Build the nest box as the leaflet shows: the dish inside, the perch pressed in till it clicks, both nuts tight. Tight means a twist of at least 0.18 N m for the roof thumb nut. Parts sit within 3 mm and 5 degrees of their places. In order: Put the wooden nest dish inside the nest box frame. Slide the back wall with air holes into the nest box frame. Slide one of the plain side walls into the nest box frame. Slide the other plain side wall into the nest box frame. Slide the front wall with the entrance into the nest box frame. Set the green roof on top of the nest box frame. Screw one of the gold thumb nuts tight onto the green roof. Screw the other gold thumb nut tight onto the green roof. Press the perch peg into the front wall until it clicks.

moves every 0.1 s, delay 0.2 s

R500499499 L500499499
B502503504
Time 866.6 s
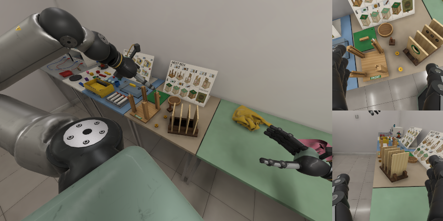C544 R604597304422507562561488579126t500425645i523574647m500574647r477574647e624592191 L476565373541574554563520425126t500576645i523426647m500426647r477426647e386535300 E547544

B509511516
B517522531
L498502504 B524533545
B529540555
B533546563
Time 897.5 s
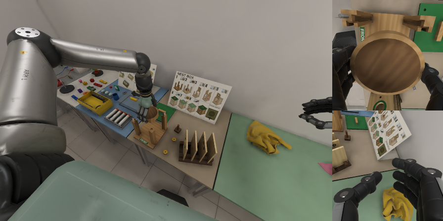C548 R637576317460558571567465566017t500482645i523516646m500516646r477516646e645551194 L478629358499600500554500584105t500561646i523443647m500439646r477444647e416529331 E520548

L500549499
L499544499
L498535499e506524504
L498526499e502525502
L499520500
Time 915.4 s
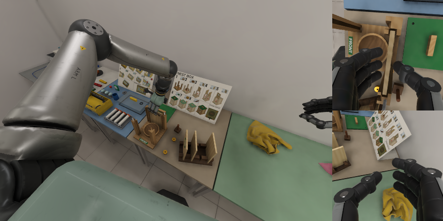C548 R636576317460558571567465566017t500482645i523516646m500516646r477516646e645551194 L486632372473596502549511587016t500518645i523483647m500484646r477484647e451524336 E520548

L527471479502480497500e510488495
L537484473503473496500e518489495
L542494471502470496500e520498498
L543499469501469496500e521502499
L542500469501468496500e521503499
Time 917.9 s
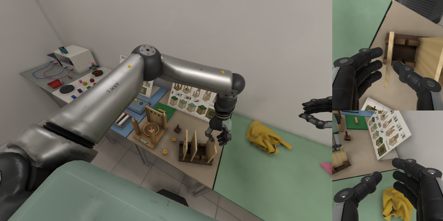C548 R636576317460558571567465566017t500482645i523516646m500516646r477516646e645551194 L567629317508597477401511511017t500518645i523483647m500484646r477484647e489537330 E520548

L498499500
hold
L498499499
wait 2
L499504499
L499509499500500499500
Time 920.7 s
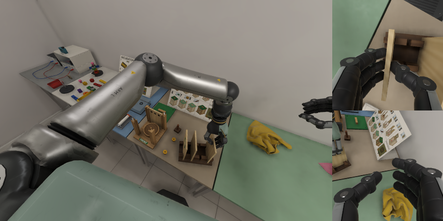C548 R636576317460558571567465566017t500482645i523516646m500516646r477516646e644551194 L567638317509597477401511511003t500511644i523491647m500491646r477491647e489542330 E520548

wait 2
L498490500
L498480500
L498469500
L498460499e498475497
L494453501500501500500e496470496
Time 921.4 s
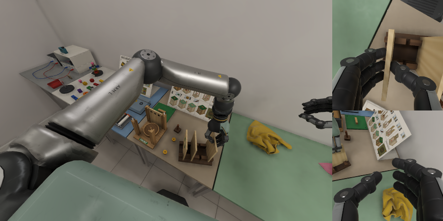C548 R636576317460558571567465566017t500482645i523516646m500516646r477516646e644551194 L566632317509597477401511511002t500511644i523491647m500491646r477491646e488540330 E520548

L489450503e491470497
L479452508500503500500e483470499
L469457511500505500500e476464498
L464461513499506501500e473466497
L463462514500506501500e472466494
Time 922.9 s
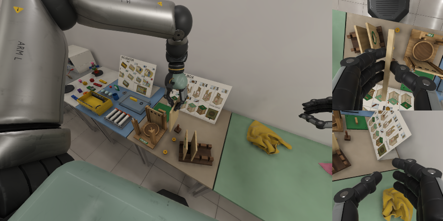C548 R636576317460558571567465566017t500482645i523516646m500516646r477516646e645551194 L511589341501597475409511540002t500511644i523491647m500491646r477491646e444502326 E520548

L462503515500506501500e487497496
L472508511500504501500e494499498
L485513506
L494515501500501500500
L498510499
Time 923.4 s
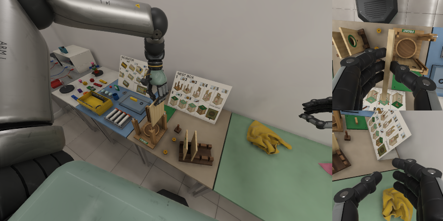C548 R636576317460558571567465566017t500482645i523516646m500516646r477516646e645551194 L492592349498597475414511549002t500511644i523491647m500491646r477491646e433502324 E520548

hold
hold
hold
hold
hold
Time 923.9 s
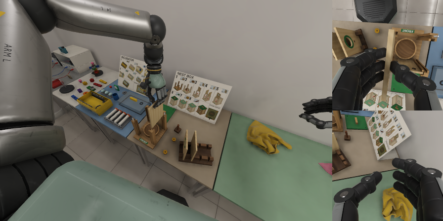C548 R636576317460558571567465566017t500482645i523516646m500516646r477516646e645551194 L491595349498597475414511550002t500511644i523491647m500491646r477491646e432504325 E520548

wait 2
L500500499
L501502500t500478488m500512494
L500504500
L499506500
L498506499
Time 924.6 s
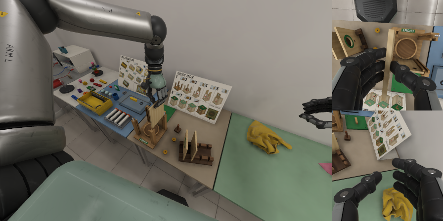C548 R636576317460558571567465566017t500482645i523516646m500516646r477516646e645551194 L492596350498597475414511550002t500511644i523491647m500491646r477491646e432504326 E520548

L498506499500500500500
L499506499
L499506499
hold
hold
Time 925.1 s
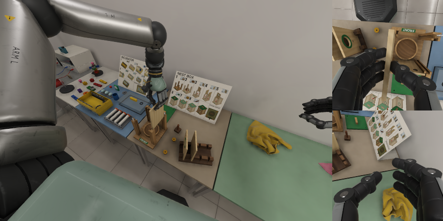C548 R636576317460558571567465566017t500482645i523516646m500516646r477516646e645551194 L492600350498597474414511550002t500511644i523491647m500491646r477491646e433506327 E520548

hold
L498506499
L498514500
L498521500
L498525500
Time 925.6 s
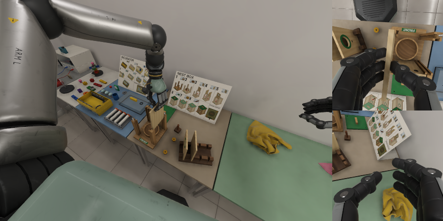C548 R636576317460558571567465566017t500482645i523516646m500516646r477516646e645551194 L491603350498597474414511550002t500511644i523491647m500491646r477491646e432507328 E520548

L499530499
L499533499
L499535499
L498535500e503527511
L498532499e503524509
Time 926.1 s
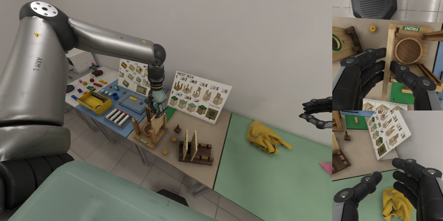C548 R636576317460558571567465566017t500482645i523516646m500516646r477516646e645551194 L491619350497597474414511550002t500511644i523491647m500491646r477491646e433516332 E520548

L499529499e504524508
L499523499e501520506
L498515499t500479489i500515493e500516504
L498510499
L499508499
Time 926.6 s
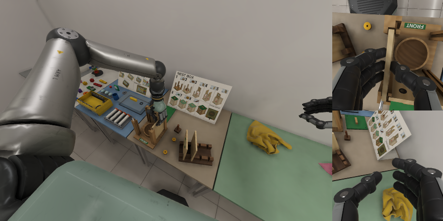C548 R636576317460558571567465566017t500482645i523516646m500516646r477516646e645551194 L491635349497597474414511550002t500511644i523491647m500491646r477491646e434528336 E520548

L499504500
L499501500
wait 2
Lt500489495i500507497m500506497r500507497
Lt500501500i500501500m500501500r500501500
Li500499500m500499500r500499500
hold
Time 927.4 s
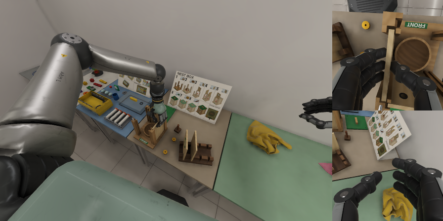C548 R636576317460558571567465566017t500482645i523516646m500516646r477516646e645551194 L491638350498597474414511550004t500512645i523491647m500491646r477491647e434532337 E520548

Lt500500499i500499500m500499500r500499500
Lt500501500i500499500m500499500r500499500
Lt500505500i500495500m500495500r500495500
Lt500506500i500494500m500495500r500494500
Lt500504500
Lr500498500
L498495499
L498488499m500499500
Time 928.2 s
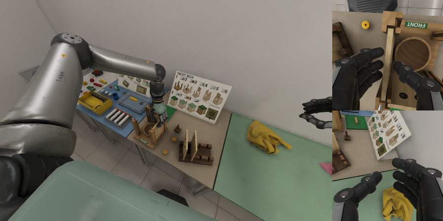C548 R636576317460558571567465566017t500482645i523516646m500516646r477516646e645551194 L491638350498597474414511550015t500518645i523484647m500485646r477484647e434532337 E520548

L501477499500502500500
L504464497501506499500
L510466492502515497500
L517480488504528495500e515479496
L523492485506536495500e523484498
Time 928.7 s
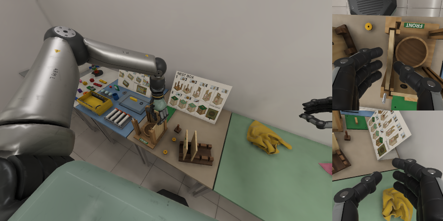C548 R636576317460558571567465566017t500482645i523516646m500516646r477516646e645551194 L492629349497597475416511554017t500518645i523483647m500484646r477484647e434526336 E520548

L526497484506538495500e526488499
L526499484505539496500
L525500484505539497500
L524500483505538497500
L524499483504538498500
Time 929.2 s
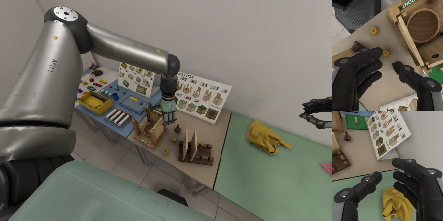C548 R636576317460558571567465566017t500482645i523516646m500516646r477516646e645551194 L505623342493599487467510594017t500518645i523483647m500483646r477484647e444518334 E520548

L525499484504539500500e536488492
L525499484504539501500e539486489
L525499484504538502500
L525499484504539503500
L525500484503539504500
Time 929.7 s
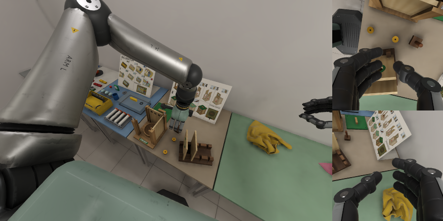C548 R636576317460558571567465566017t500482645i523516646m500516646r477516646e645551194 L519623334490599501539503592017t500518645i523483647m500483646r477484647e462511331 E520548

L524499484503538504500
L524499484503538505500
L524499484502537507500e540493475
L524502484502536508500
L522506485502534508500e535505480
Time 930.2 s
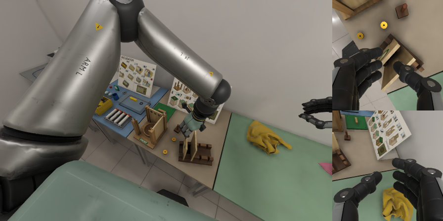C548 R636576317460558571567465566017t500482645i523516646m500516646r477516646e645551194 L534623326488598516591505541017t500518645i523483647m500483646r477484647e482507322 E520548

L516510490502525506500e524517494
L507515495501512503500e512524507
L499514499500503501500e504521510
hold
hold
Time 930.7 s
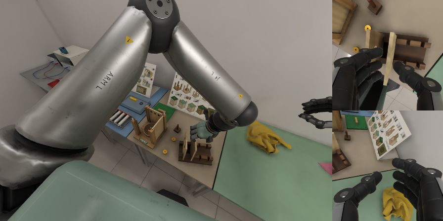C548 R636576317460558571567465566017t500482645i523516646m500516646r477516646e644552195 L544628320486596526598517492017t500518645i523483647m500483646r477484647e497511316 E520548

hold
L499499499
L499502499
L499506499
L499510499
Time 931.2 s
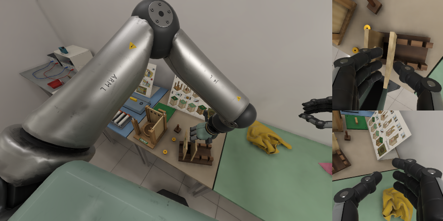C548 R636576317460558571567465566017t500482645i523516646m500516646r477516646e645551194 L544629320486596525598517491017t500518645i523483647m500483646r477484647e497514316 E520548

L499513499
L499513499e502517507
L498512499e500519509
L498509499e500513506
hold
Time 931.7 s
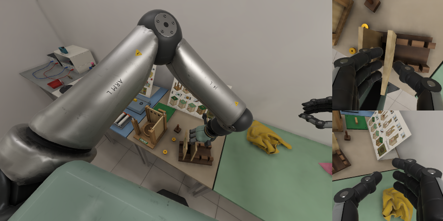C548 R636576317460558571567465566017t500482645i523516646m500516646r477516646e645552194 L544635320485596525598517491017t500518645i523483647m500483646r477484647e499519318 E520548

hold
Lt500499500i500503499m500501500r500502499
Lt500495500i500506499m500505500r500506499
Li500506500r500505500
Lt500495500i500505500m500505500r500504500
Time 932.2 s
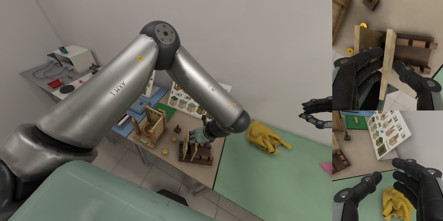C548 R636576317460558571567465566017t500482645i523516646m500516646r477516646e645551194 L544637320486596525598517491016t500518645i523485647m500484646r477485646e499522319 E520548

Lt500495500i500505500m500505500r500504500
Lt500495500i500505500m500505500r500505500
Lt500501500i500501500m500505500r500502500
Lt500495498i500503499m500502499r500502499
Lt500486493i500507496m500506497r500506497
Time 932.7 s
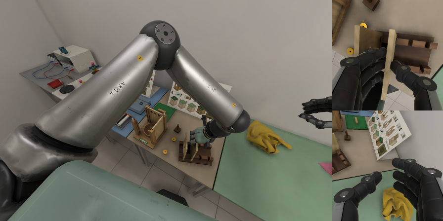C548 R636576317460558571567465566017t500482645i523516646m500516646r477516646e645551194 L544637320486596525598517491005t500513646i523491647m500491647r477490647e499522319 E520548

Lt500477488i500511495m500510495r500510495
Lt500476487i500512494m500511494r500511494
Lm500511495r500512495
hold
Lt500478488
hold
L499498500
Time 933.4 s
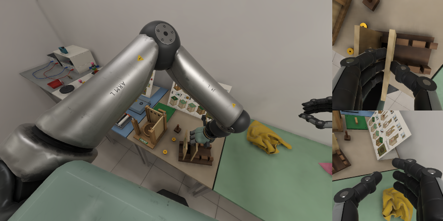C548 R636576317460558571567465566017t500482645i523516646m500516646r477516646e645551194 L544638320486596525598517491002t500511644i523492646m500491646r477491646e499522319 E520548

L499491499
L499482499
L498471499
L498462499
L498454499
L498449499e488464486
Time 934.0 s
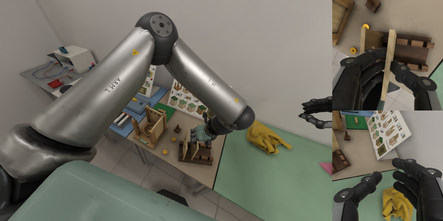C548 R636576317460558571567465566017t500482645i523516646m500516646r477516646e644551194 L544630320486596525598517491002t500511644i523492646m500491646r477491646e497517319 E520548

L499447499e488458479
L497447500500501500500e486464481
L486454506500502500500e476471490
L474462513499503500500e468469490
L463473521499505500500e460474495
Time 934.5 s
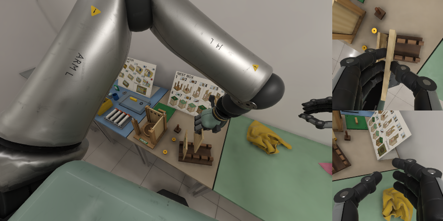C548 R636576317460558571567465566017t500482645i523516646m500516646r477516646e645551194 L544603320486596526598517491002t500511644i523492646m500491646r477491646e488498312 E520548

L457485525499507499500e455486505
L454491526499507499500e452495511
L454493526500507499500e451501513
L454495525500507500500
L455497525500507500500
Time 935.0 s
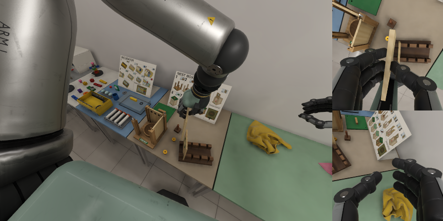C548 R636576317460558571567465566017t500482645i523516646m500516646r477516646e645552194 L525590331490596525597515481002t500511644i523492646m500491646r477491646e464487312 E520548

L453498526500507500500
L453499526500506499500
L453500526500506499500e454508498
L453500526500507500500
L455499526500507500500e454520500
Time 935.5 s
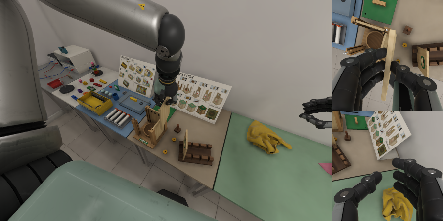C548 R636576317460558571567465566017t500482645i523516646m500516646r477516646e645551194 L500589346494597525594514468002t500511644i523492646m500491646r477491646e436490315 E520548

L455499526500507499500
L455499525500507499500
L457499524501506500500
L465504519501505500500
L475508513500504500500
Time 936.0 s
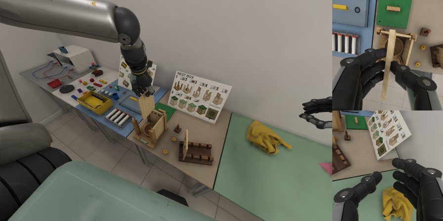C548 R636576317460558571567465566017t500482645i523516646m500516646r477516646e645551194 L475589361499597525589512455002t500511644i523492646m500491646r477491646e410499313 E520548

L487512506
L496514502
L499509500
L500502499501500500500
L499499498
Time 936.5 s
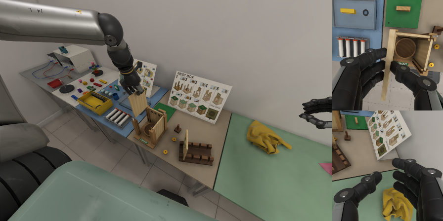C548 R637576317460558571567465566017t500482645i523516646m500516646r477516646e645552194 L464595367501597525586512450002t500511644i523492646m500491646r477491646e402506312 E520548

hold
hold
L499500498500499501500
L498501497500498501500
L498503497
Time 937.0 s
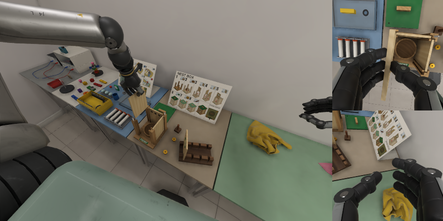C548 R636576317460558571567465566017t500482645i523516646m500516646r477516646e645551194 L464595367501597526586513450002t500511644i523492646m500491646r477491646e402507312 E520548

L498505497
L499506498
L499506499
L499506499e501506505
L499505499e500508506
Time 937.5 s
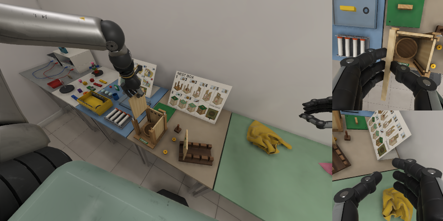C548 R636576317460558571567465566017t500482645i523516646m500516646r477516646e645551194 L464598366499597526587513452002t500511644i523492646m500491646r477491646e402507313 E520548

Le500506504
L499500499501500500500
hold
hold
L498506499t500478489m500512495r500513494
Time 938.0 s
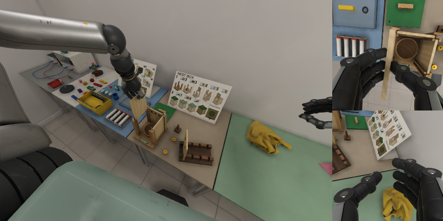C548 R636576317460558571567465566017t500482645i523516646m500516646r477516646e645551194 L464600366499597526587514452002t500511644i523492646m500491646r477491646e401510314 E520548

L498514500499500500500
L499521500e502512509
L499525500500499500500e501518511
L499530499e501522512
L499533499e501527513
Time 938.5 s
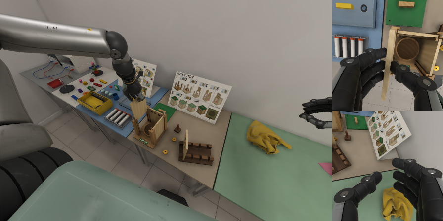C548 R636576317460558571567465566017t500482645i523516646m500516646r477516646e645551194 L463606367499597525587514452002t500511644i523492646m500491646r477491646e402513316 E520548

L498535499e499531512
L498535500e500527510
L499533500e502523509
L499530499e500523507
L499523499e500519505
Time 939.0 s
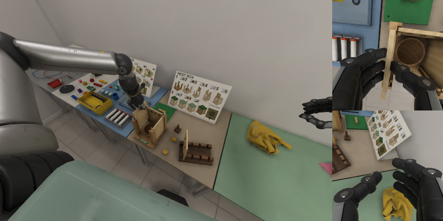C548 R636576317460558571567465566017t500482645i523516646m500516646r477516646e645551194 L463625367498597525587514452002t500511644i523492646m500491646r477491646e401527322 E520548

L499516499e503509504
L499511499e503505503
L499508499
L499504499
hold
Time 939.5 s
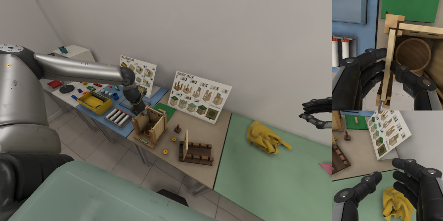C548 R636576317460558571567465566017t500482645i523516646m500516646r477516646e645551194 L463637366499597525587514452002t500511644i523492646m500491646r477491646e402535325 E520548

hold
Lt500483492i500508497m500509496r500510496
Lt500494498i500503499m500503499r500503499
Lt500501500i500499500m500499500r500499500
hold
Lt500501500m500499500r500499500
Li500499500
Lt500502500i500497500m500497500r500497500
Lt500505500i500494500m500495500r500495500
Lt500506500m500495500
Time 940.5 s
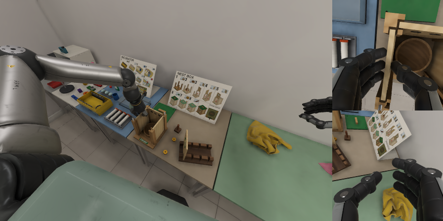C548 R636576317460558571567465566017t500482645i523516646m500516646r477516646e645551194 L463638366499597526587514452007t500514645i523490647m500489647r477489647e402535325 E520548

Lt500503500i500496500
Lm500498500
Lr500499500
L499498500
L499491500
L500482499
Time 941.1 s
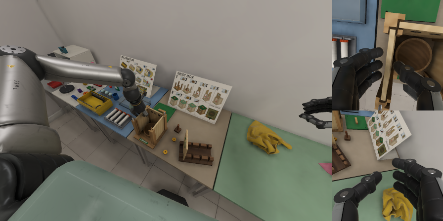C548 R636576317460558571567465566017t500482645i523516646m500516646r477516646e645551194 L463638366499597525587514452017t500518645i523484646m500484647r477484647e402536325 E520548

L504471496
L511464491500498500500
L524473483500496500500
L537487475500494500500e534484516
L543497471500493500500e544486520
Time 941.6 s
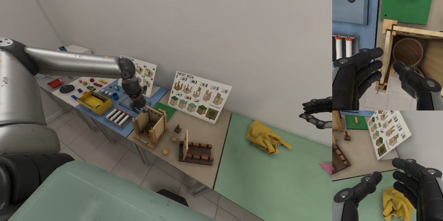C548 R637576317460558571567465566017t500482645i523516646m500516646r477516646e645551194 L467625364498597526588514454017t500518645i523484646m500484647r477484647e402531324 E520548

L543499471500493500500e548487518
L543500470499492499500e553483514
L543499470500492499500e556483511
L542499470500493499500e557488508
L543499470500493499500e559485502
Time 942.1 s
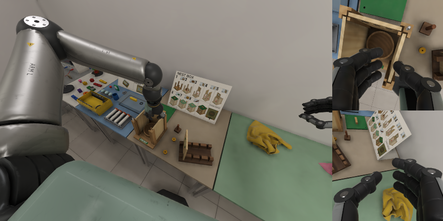C548 R636576317460558571567465566017t500482645i523516646m500516646r477516646e645552194 L491623349495597525593513467017t500518645i523484646m500484647r477484647e425522332 E520548

L542499471500492499500e559488498
L542499470500492500500e559488493
L542500470499493500500e558488488
L542500471500493499500e554495487
L539503473500493499500e548504489
